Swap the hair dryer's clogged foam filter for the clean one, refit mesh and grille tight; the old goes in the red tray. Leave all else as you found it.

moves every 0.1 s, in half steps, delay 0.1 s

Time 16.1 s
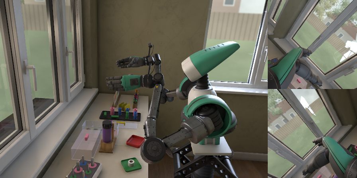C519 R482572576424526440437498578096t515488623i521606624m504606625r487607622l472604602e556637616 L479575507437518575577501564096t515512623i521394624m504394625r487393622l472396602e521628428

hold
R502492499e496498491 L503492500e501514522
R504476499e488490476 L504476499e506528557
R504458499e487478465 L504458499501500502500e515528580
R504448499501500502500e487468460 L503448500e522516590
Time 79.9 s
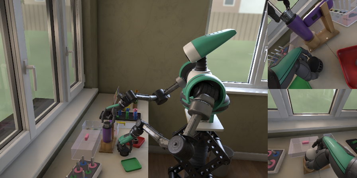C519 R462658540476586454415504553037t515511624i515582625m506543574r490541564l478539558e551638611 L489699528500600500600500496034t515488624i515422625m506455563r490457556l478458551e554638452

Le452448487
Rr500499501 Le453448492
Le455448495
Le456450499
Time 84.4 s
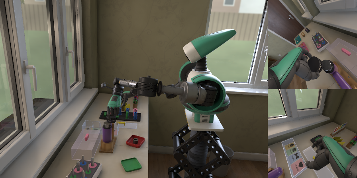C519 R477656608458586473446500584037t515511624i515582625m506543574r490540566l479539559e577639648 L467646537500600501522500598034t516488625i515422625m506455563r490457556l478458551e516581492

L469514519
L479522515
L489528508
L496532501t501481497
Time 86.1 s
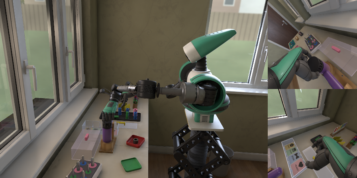C519 R477656608458586473446500584037t515511624i515582625m506543574r490540566l479539559e577638648 L461657540499600500557501582034t516487624i514421625m506455563r490457556l478458551e516584490

L500506497499614498500
L502506496500616500500e520476403
L502506496502618499500
L502506496500616500500t499481497e530492410
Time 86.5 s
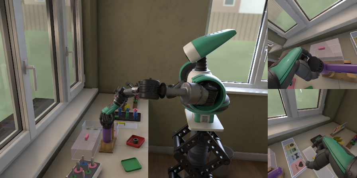C519 R477656608457586473446500584037t515511624i515582625m506543574r490540566l479539559e577638648 L461657540500600500599500513034t516487624i515421625m506455563r490457556l478458551e520578470

L499506496500604500500
L500506497499594498500e521490456
L499506496500584497500
L499506496502574499500
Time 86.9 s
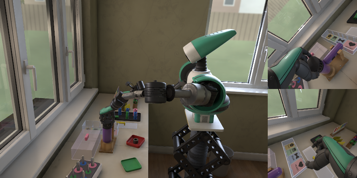C519 R477656608457586473446500584037t515511624i515582625m506543574r490540566l479539559e577638648 L461657540500600499584500446034t516487624i515421625m506455563r490457556l478458551e524577461

L498506497501568502500t499481497i502521496
L499506498500566500500
L499506498499568498500e498574494
L499506498500574497500e496594505
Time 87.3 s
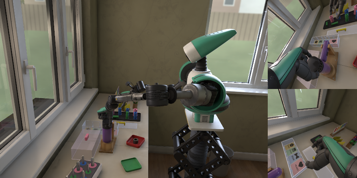C519 R477656608458586473446500584037t515511624i515582625m506543574r490540566l479539559e577638648 L461657540499600500555500416034t516487624i515421625m506455563r490457556l478458551e524586458

L498506497502580499500e491594526
L499506498502592499500
L500506500500606500500t499484498i502517497
L501506502500602500500t500493500i501507500
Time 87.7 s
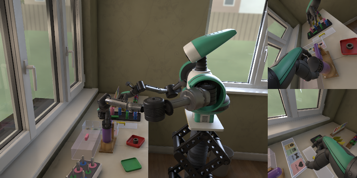C519 R477656608458586473446500584037t515511624i515582625m506543574r490540566l479539559e577638648 L460657539499600500497500400034t516487624i514421625m506455563r490457556l478458551e521599469

L501506502499588498500t500501500i500500501
L501504502499556498500i500499500
L503502500499524498500t500502500i500499500
L500496497t499503500i500499500
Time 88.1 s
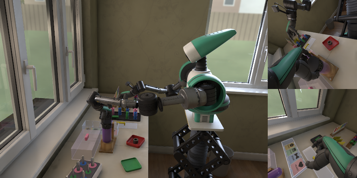C519 R477656608458586473446500584037t515511624i515582625m506543574r490540566l479539559e577638648 L460658540500600501447500415037t516488624i514418625m506455563r490457556l478458551e517600486

L500494497500500500500t500505500i501497500m500500501
L499496498500476500500t500506500i501493500m500501505r500503503l500501501
L499498498500444500500t500505500i501493500m500500506r500502506l501502505
L502500496500414500500i500496500m500500506r500501505l500502504e526500384
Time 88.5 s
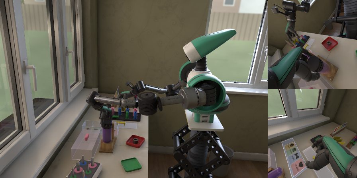C519 R477656608458586473446500584037t515511624i515582625m506543574r490540566l479539559e577638648 L460657540500600500463500407046t516494624i515411626m506456567r490460558l478459552e519601478

L504498495500396500500t499501500i500500499m500500506r500500503l501502506
L504496495501398502500i500501500m500501505r500500502
L504496499501408502500i500501500r500500502l501500504e528468432
L503498500501416502500m500500502r500500502l501500502
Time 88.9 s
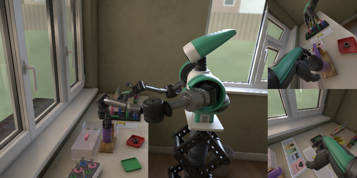C519 R477656608458586473446500584037t515511624i515582625m506543574r490540566l479539559e577639648 L460657539500600499525499403047t515495624i515411625m506456573r490460562l478461558e525597458

L504500502503420500500r500500502
L504500502502424499500r500500502l500500501e506492488
L503500500502422499500r500500502e503510498
L503500500500414500500
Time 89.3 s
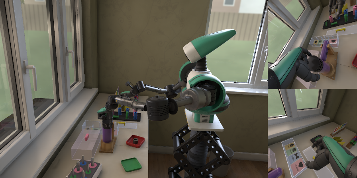C519 R477656608458586473446500584037t515511624i515582625m506543574r490540566l479539559e577638648 L461657539500600500579500438046t515495624i515411625m506456574r490460565l479461560e526594455

L501498502498404501500
L501498502498396501500
L501498504498388501500e469510568
L502500503498384501500
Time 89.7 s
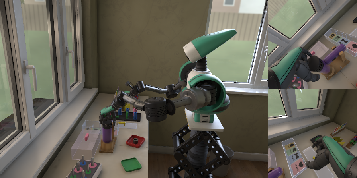C519 R477656608458586473446500584037t515511624i515582625m506543574r490540566l479539559e577638648 L461657539500600501600500507046t515495624i515411625m506456574r490460566l478461560e522596464

L501498502497384500500t500499500i500501500e469512602
L502500503499384498500t500494500i500507500
L502498503499384498500t500489500i500511500
L504500502498394497500t500493500i500507500m500500499l501500499e493518605
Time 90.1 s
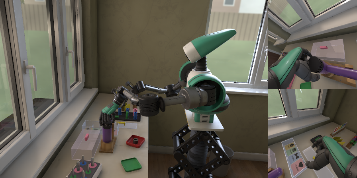C519 R477656608458586473446500584037t515511624i515582625m506543574r490540566l479539559e577638648 L461657540499600501562500579038t515490624i515417625m506456574r490460566l478461560e517600485

L504500502498410497500t501480498i501519498m500500497r500500498l501500498e497498593
L502500503497442500500t503468493i503531493r500500497l501500497
Lt504463490i504537489m500500497
L502500499500516500500t504466491i504535490m500500497r500500497l501500497e497492485
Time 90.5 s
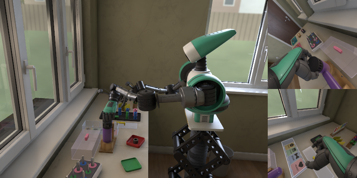C519 R477656608458586473446500584037t515511624i515582625m506543574r490540566l479539559e577638648 L461657540500600499522501597032t514485624i515420625m506456571r490460563l479461557e517600498

L500500497502552499500t503468492i504535491m500500497r500500497
L502500496500582500500t501473494i504529493m500500497l500500498
L502500496500602500500t500480496i504523496m500500497r500499497l500500498e504478404
L501502494500612500500t499486498i503517498m500500497l500500498
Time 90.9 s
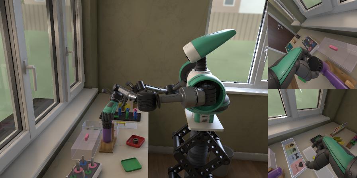C519 R477656608458586473446500584037t515511624i515582625m506543574r490540566l479539559e577639648 L462657540499600500561501579033t516486624i514420625m506456568r490460560l479461555e517597483

L499502496500616500500t499490499i502512499m500500497r500499497l500499498
L500500497500616500500t499492499i501510499m500500497l500499498
L499502496500616500500t499491499r500499498
L498502497502610499500t499486498i502515498m500499498l500499499
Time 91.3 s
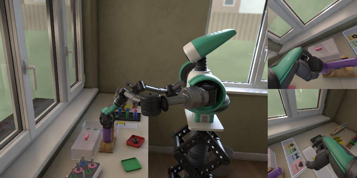C519 R477656608458586473446500584037t515511624i515582625m506543574r490540566l479539559e577639648 L461657539500600499600500498034t516487624i515420625m506456564r490459557l478460552e522594463

L498500497502602499500t499481497i502520497r500499499
L498502497502594499500t499479497i502522496r500499499l500499499e517492466
L496502498502588499500t500479497
L496500498503582500500t501480497
